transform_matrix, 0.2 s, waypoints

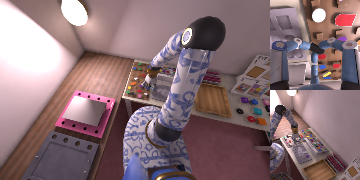R 411 -10 32, 1 0 -100, 83 55 1, 26, tips 0 -21 131, 19 8 132, -19 9 132. Base. Camera 5 145 721, 49 -4 -87, -9 -100 0
matrix: -0.552 0.834 0.007 0.411 0.834 0.552 0.004 -0.010 -0.001 0.008 -1.000 0.032; gripper: 0.026; thumb: 0.000 -0.021 0.131; index: 0.019 0.008 0.132; middle: -0.019 0.009 0.132
base: 0.000 0.000 0.000

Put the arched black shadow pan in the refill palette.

matrix: 0.169 0.986 0.003 0.391 0.986 -0.169 0.001 -0.120 0.001 0.003 -1.000 0.024; gripper: 0.011; thumb: 0.000 -0.020 0.130; index: 0.011 0.006 0.128; middle: -0.011 0.006 0.128
base: 0.000 0.000 0.001
